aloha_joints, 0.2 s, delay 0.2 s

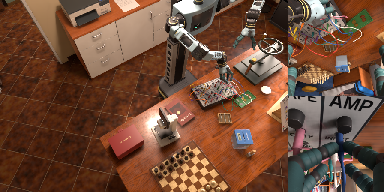R joints 80 -4 -128 86 35 -65 29, 478 50 848, 64 2 -77, -4 100 0, 4, tips 18 -4 127, 19 16 130, -19 20 131, -19 -20 131. L joints 136 57 -124 128 -78 57 113, 437 136 1145, 33 -30 -90, 68 74 0, 112, tips 19 66 131, 19 -66 131, -19 -66 131, -19 66 131. Torso joints 782. Base. Camera 1010 -980 2265, -47 23 -85, 53 85 -6
[2.376, 0.999, -2.171, 2.236, -1.361, 0.988, 1.968, 1.00, 0.019, 0.066, 0.131, 0.019, -0.066, 0.131, -0.019, -0.066, 0.131, -0.019, 0.066, 0.131, 1.395, -0.065, -2.233, 1.501, 0.617, -1.127, 0.505, 0.04, 0.018, -0.004, 0.127, 0.019, 0.016, 0.130, -0.019, 0.020, 0.131, -0.019, -0.020, 0.131, 0.782, 0.000, 0.000, 0.000]

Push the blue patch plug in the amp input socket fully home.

[2.377, 1.000, -2.171, 2.237, -1.360, 0.990, 1.969, 1.00, 0.019, 0.066, 0.131, 0.019, -0.066, 0.131, -0.019, -0.066, 0.131, -0.019, 0.066, 0.131, 1.400, -0.065, -2.228, 1.507, 0.620, -1.137, 0.503, 0.07, 0.018, -0.006, 0.127, 0.019, 0.019, 0.130, -0.019, 0.019, 0.131, -0.019, -0.019, 0.131, 0.782, 0.000, 0.000, 0.000]
